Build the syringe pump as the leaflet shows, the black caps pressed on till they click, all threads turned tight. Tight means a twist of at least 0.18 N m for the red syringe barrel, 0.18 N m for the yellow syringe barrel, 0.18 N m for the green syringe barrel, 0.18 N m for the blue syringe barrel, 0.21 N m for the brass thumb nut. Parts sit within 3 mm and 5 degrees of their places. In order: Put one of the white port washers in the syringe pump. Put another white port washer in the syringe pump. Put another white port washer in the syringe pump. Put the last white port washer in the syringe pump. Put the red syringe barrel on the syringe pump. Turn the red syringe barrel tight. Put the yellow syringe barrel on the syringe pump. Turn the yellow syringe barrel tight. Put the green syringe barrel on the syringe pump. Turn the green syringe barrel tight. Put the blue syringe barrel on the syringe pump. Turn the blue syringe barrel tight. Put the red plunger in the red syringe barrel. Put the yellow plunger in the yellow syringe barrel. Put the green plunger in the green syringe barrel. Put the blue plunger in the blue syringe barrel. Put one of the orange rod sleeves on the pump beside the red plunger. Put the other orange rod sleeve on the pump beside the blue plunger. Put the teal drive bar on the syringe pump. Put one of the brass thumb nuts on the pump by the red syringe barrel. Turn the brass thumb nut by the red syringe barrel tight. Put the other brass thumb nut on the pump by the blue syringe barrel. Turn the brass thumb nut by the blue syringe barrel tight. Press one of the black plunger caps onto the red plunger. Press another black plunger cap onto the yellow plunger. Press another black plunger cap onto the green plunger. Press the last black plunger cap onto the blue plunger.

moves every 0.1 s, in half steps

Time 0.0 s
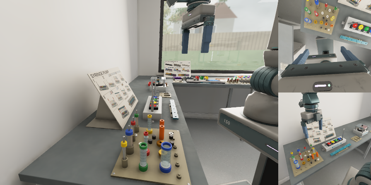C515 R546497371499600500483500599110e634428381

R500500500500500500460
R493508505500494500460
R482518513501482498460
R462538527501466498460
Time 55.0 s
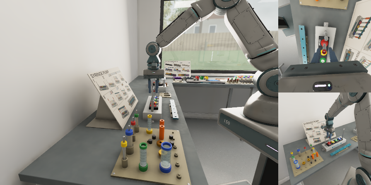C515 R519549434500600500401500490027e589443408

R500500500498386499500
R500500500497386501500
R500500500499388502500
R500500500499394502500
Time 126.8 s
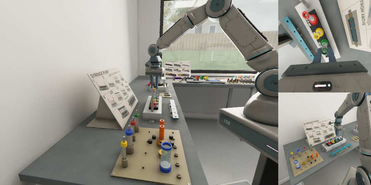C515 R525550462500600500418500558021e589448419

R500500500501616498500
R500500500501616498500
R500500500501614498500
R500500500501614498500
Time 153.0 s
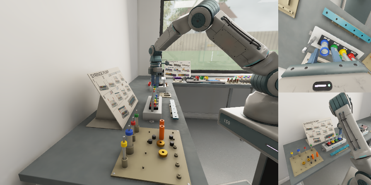C515 R527550476500600500549500413043e567459404

R500500500499388502500
R500498500500388500500
R500500500500386500500
R500500500500386500500
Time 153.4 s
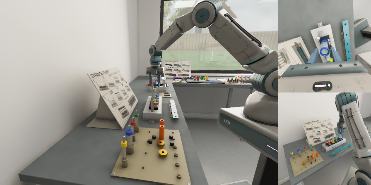C515 R527550476500600500597500474043e572456408

R500500500497386501500
R500500500497386501500
R500500500499386502500
R500500500500386500500
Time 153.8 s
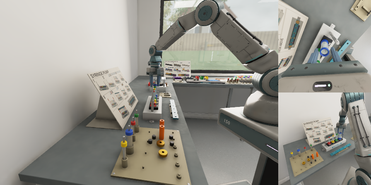C515 R527550476500600500586500552043e577454413

R500498500500388500500
R500500500500388500500
R501500498499386502500
R501500498499386502500
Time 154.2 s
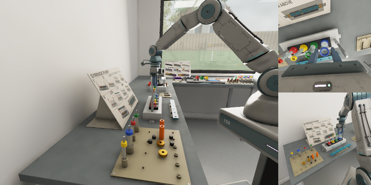C515 R527550476500600500522500597043e581452418

R500500500499386502500
R498500499500386500500
R498500499500386500500
R500500500500388500500
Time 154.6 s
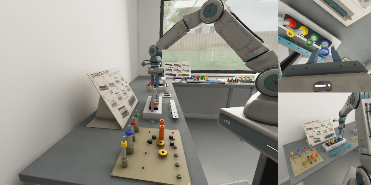C515 R527550476500600500445500584043e585452422

R502500501499388502500
R500500500497386501500
R500500500498386499500
R498500499500386500500
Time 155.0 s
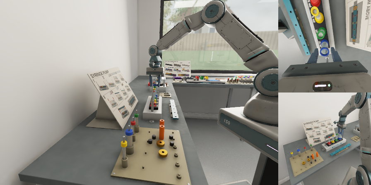C515 R527550476500600500402500519043e589452428

R498500499499386502500
R500500500499388502500
R500500500499388502500e516504518
R500500500500410500500
